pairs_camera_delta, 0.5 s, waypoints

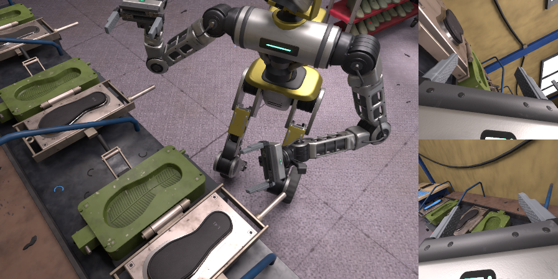R -209 -287 795, -21 80 -57, -98 -17 12, 110. L 112 92 875, -85 25 -46, -17 -96 -20, 110. Camera 876, 0 -64 -77

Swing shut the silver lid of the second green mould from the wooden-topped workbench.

L: position x=+52 y=+45 z=+70 rotation rx=+26.7 ry=-19.1 rz=+0.0
